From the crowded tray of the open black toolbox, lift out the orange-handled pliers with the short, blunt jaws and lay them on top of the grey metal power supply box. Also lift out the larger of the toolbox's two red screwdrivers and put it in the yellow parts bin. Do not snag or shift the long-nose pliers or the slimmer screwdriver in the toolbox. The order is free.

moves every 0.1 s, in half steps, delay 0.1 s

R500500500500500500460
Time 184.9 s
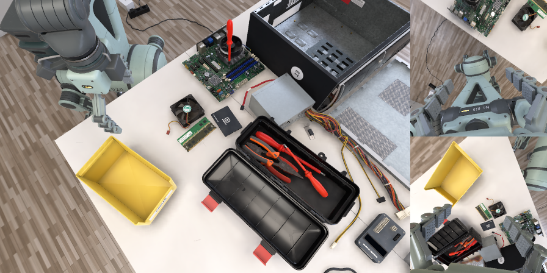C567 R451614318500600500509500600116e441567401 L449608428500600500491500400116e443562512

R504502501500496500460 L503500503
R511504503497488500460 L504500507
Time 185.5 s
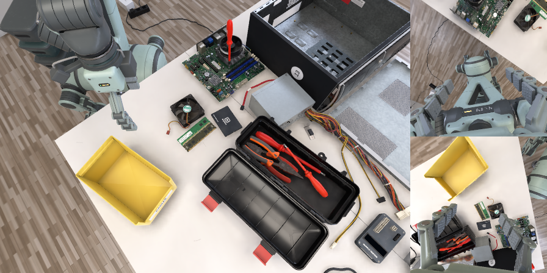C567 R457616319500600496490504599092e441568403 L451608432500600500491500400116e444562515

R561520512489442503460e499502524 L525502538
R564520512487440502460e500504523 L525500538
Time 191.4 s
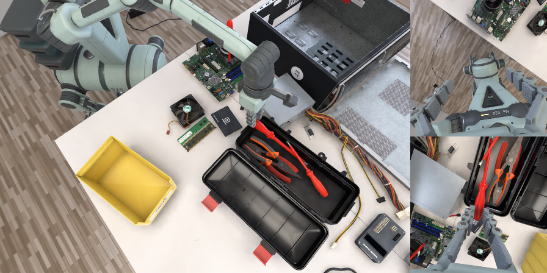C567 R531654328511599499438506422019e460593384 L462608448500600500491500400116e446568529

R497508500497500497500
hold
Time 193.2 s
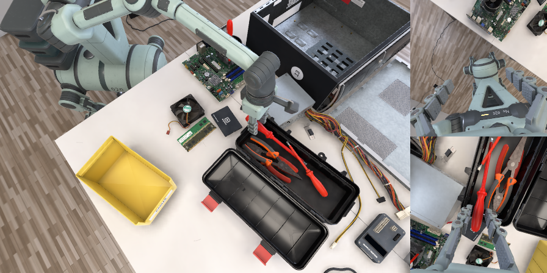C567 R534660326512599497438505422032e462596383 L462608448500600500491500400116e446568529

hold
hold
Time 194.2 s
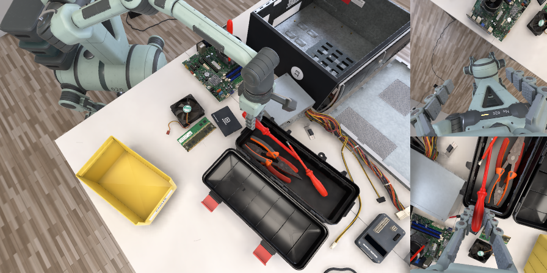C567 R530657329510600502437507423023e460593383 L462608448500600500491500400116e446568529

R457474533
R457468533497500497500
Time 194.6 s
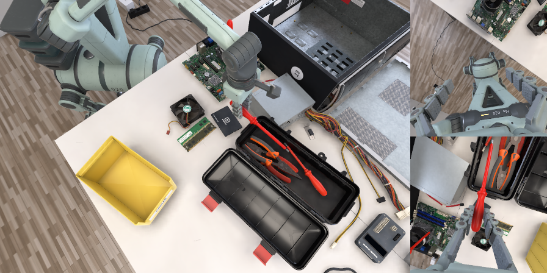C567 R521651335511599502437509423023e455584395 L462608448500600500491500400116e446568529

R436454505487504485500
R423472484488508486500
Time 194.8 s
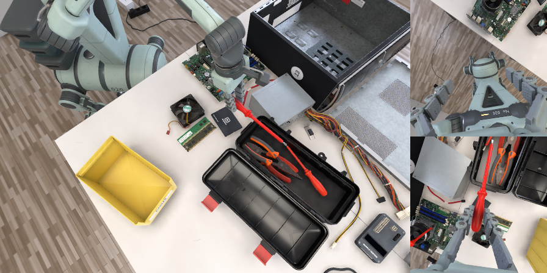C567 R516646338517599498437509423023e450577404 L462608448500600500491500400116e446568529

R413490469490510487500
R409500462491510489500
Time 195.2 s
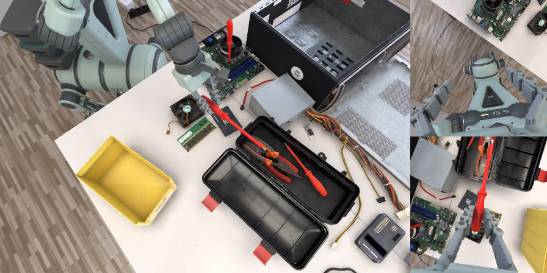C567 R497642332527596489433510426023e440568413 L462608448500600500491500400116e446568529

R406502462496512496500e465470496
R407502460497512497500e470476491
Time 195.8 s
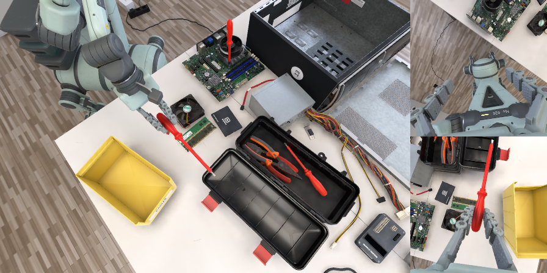C567 R466643319531593481425512435023e429559410 L462608448500600500491500400116e446568529

R409504462500512500500e474482469
R407506460500512503500e474484466
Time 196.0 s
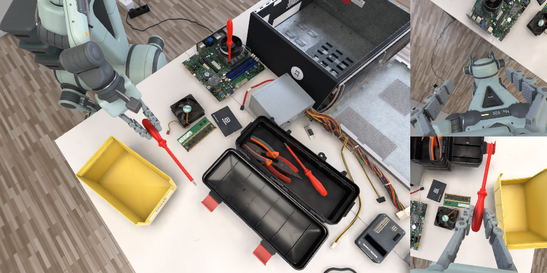C567 R456643315530593480421512440023e426557407 L462608448500600500491500400116e446568530

R407506463501514501500e478486465
R415504465500512500500e497496469
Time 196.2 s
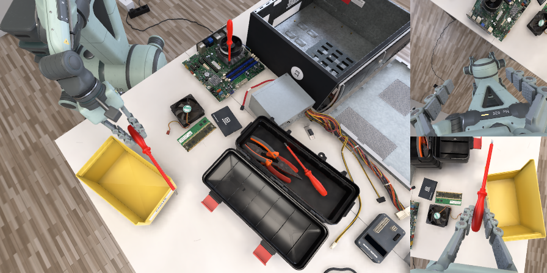C567 R446644311529593479419512443023e422555403 L462608448500600500491500400116e446568530

R423504467500510500500e505502472
R443504475499508501500e515508479
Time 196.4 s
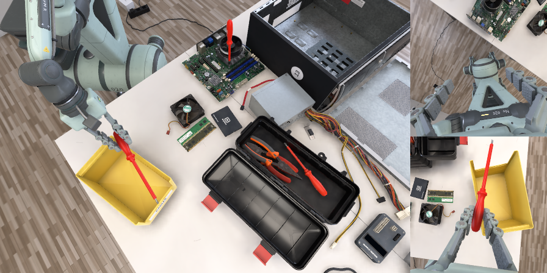C567 R436644307529593478416513447023e421554399 L462608448500600500491500400116e446568530

R464502485499506501500e521510487
R484498493e518508495
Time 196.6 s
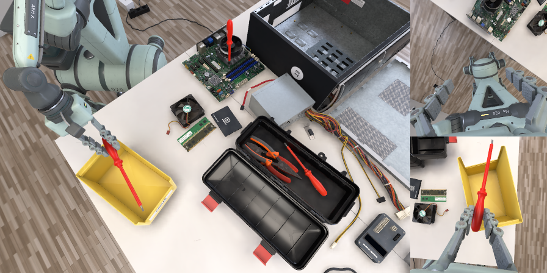C567 R429645304528593477415513450023e422554396 L462608448500600500491500400116e446568530

Re510504498
R500500500
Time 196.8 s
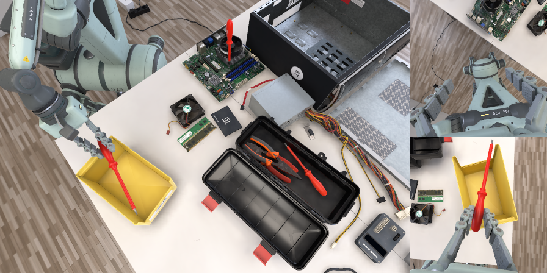C567 R427645303527593476414513451023e424555395 L462608448500600500491500400116e446568529

hold
R500502500501500501500
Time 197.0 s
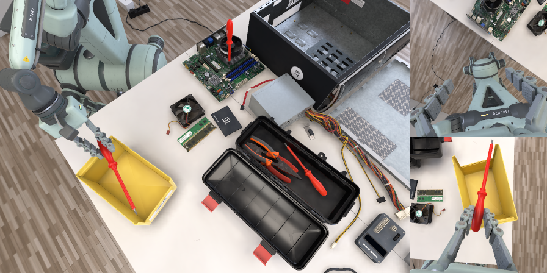C567 R427645303527593476414512451023e424555395 L462608448500600500491500400116e446568529

R500508497504500504500
R498518493509498511500
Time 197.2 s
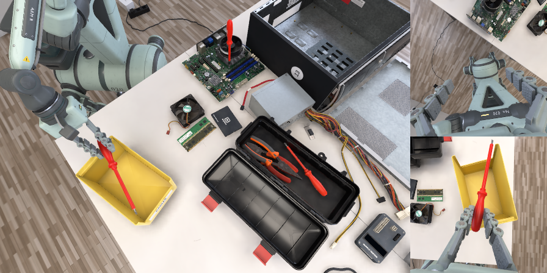C567 R427645303527593476414512451023e425555395 L462608448500600500491500400116e446568530

R500538492513498518500
R503556491516500524500
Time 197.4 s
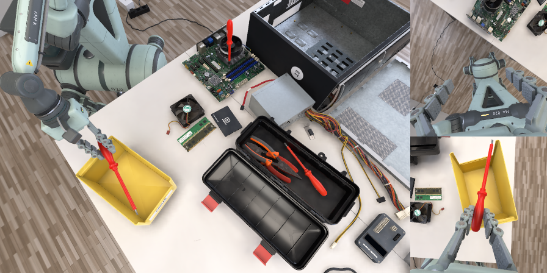C567 R427647302523595479414510451023e427557392 L462608448500600500491500400116e446568530

R504562493515500522500
R506560494512500517500
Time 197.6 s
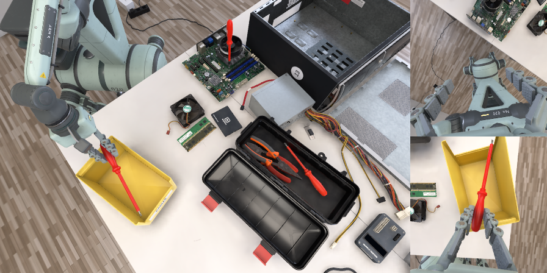C567 R427653301515598486413506451023e433561388 L462608448500600500491500400116e446568530

R503554497510500510500
R500548500509500506500
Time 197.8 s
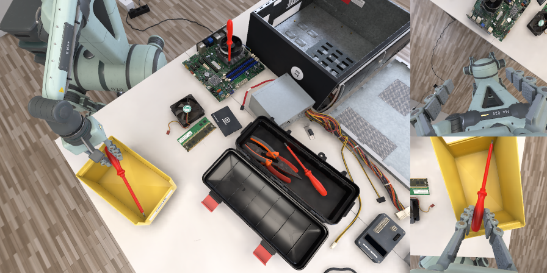C567 R428660301508599490413502451023e438565383 L462608448500600500491500400116e446568530

R499544501507500501500
R497544503506500500500
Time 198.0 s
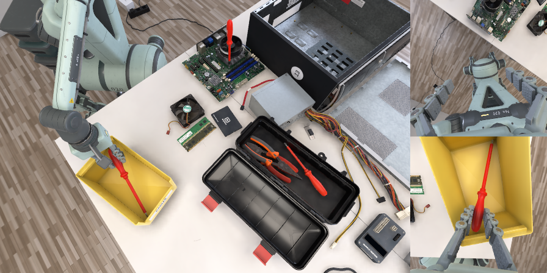C567 R428666301505600494413502451023e440568380 L462608448500600500491500400116e446568530

R497542503506500500500
R499538501e500510475
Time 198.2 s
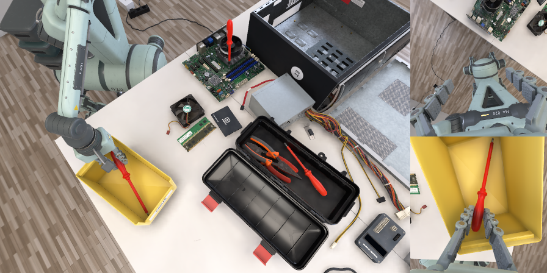C567 R427670301505600496413503451023e440569377 L462608448500600500491500400116e446568530

R500538503504500501500e500510477
R499536504504500501500
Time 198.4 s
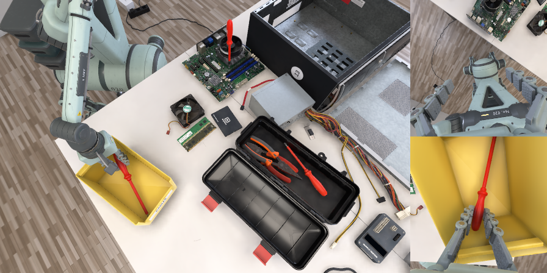C567 R427675301505600498413503451023e440570374 L462608448500600500491500400116e446568530

R499534501503500503500
R499528501503500503510
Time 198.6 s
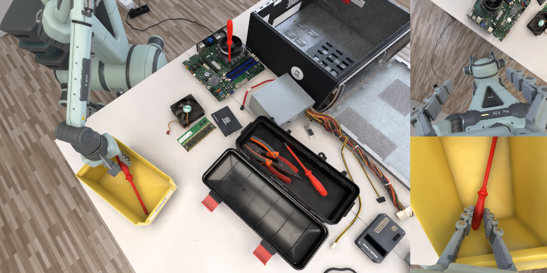C567 R427679302505600499413504451022e440571372 L462608448500600500491500400116e446568530

R499516501501500501508
R500504500
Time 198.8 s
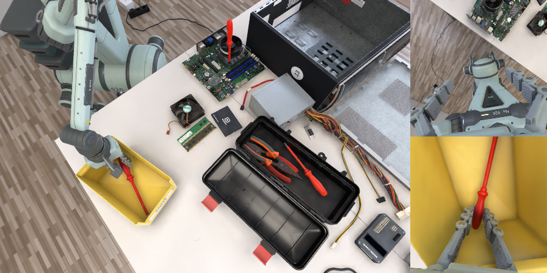C567 R427682302504600500413503451022e441573370 L462608448500600500491500400116e446568529

hold
hold
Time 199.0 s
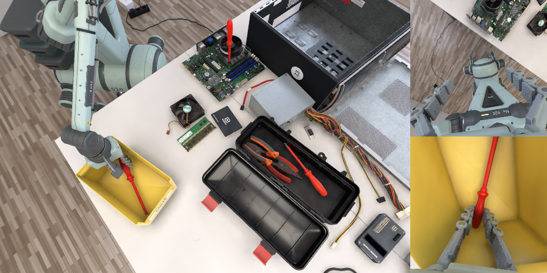C567 R427683302504600500413503451022e441573370 L462608448500600500491500400116e446568529

hold
hold
hold
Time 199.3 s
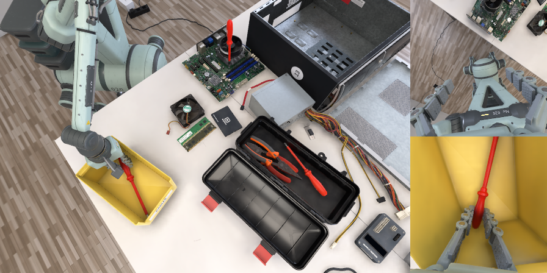C567 R427683302504600500413503451022e441573370 L462608448500600500491500400116e446568529

hold
hold
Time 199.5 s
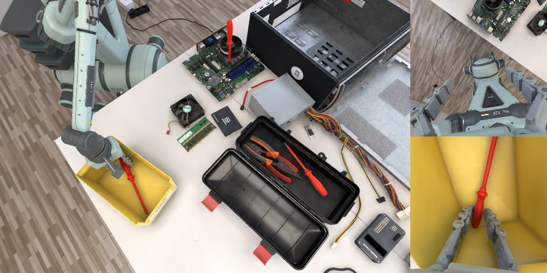C567 R427683302504600500413503451030e441573370 L462608448500600500491500400116e446568529

hold
hold
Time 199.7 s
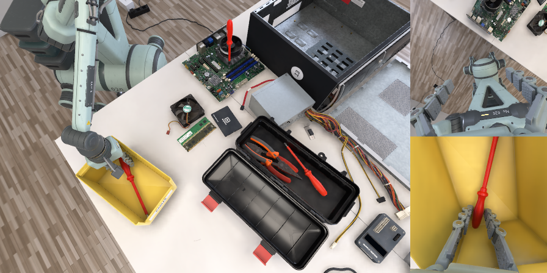C567 R427683302504600500413503451030e441573370 L462608448500600500491500400116e446568529

hold
R500480500
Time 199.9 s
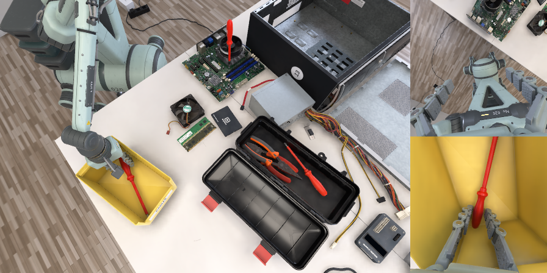C567 R427683302504600500413503451030e441573370 L462608448500600500491500400116e446568529

R501456499
R501430496497500497500
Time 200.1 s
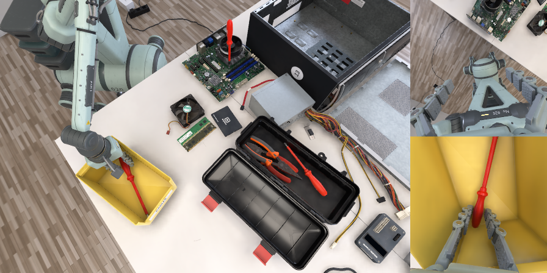C567 R427681302504600500413503451030e441573370 L462608448500600500491500400116e446568529

R503416494496500496500
R504406493496502493500
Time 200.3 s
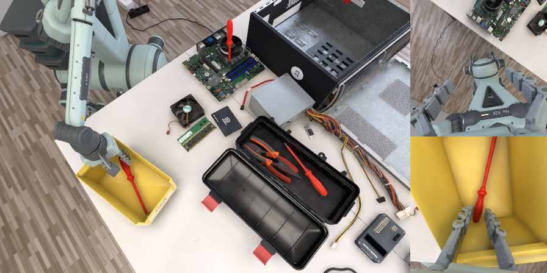C567 R427674301504600499413503451030e440570374 L462608448500600500491500400116e446568529

R505400489493506490500
R513396487489506489500
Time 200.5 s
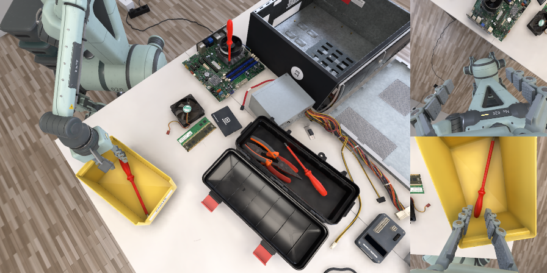C567 R428663301507600497412505452030e438567378 L462608448500600500491500400116e446568529

R524402490487506487487e477472544
R555432495486504489500e494488547
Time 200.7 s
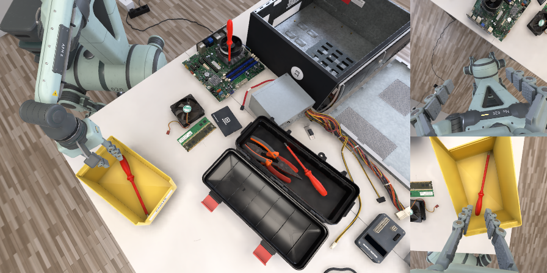C567 R429652299511599493412507454030e435564383 L462608448500600500491500400116e446568529

R586466503487500493500e518508548
R606488508486496497500e532522548
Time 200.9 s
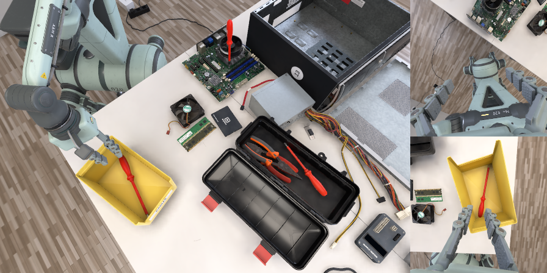C567 R434643299516598487411508455030e434562388 L461608448500600500491500400116e446568529

R609498511486494497500
R608500512487494496500
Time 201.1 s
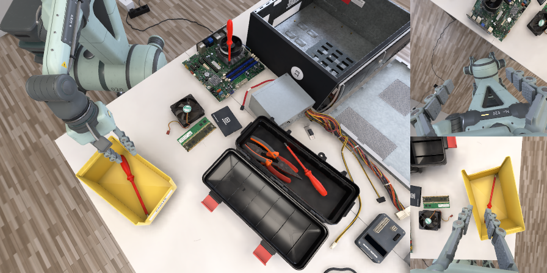C567 R446642299516597482412506453030e438564394 L462608448500600500491500400116e446568529

R608502512487496496500
R609502511487496496500
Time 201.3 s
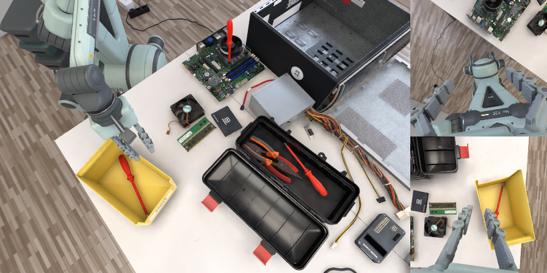C567 R457642301518596478413505451030e442568398 L462608448500600500491500400116e446568529

R608500510487496496500
R606500511487494496500
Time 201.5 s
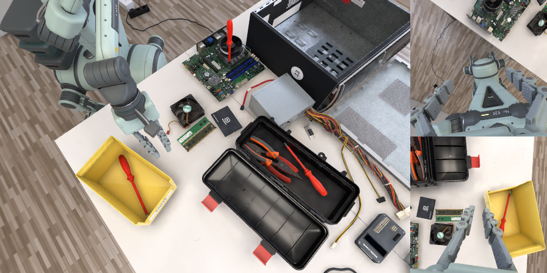C567 R470642302519594473414503450018e446572402 L462608448500600500491500400116e446568529

R608500512487494496500e524532521
R608500512487496496500e524534515
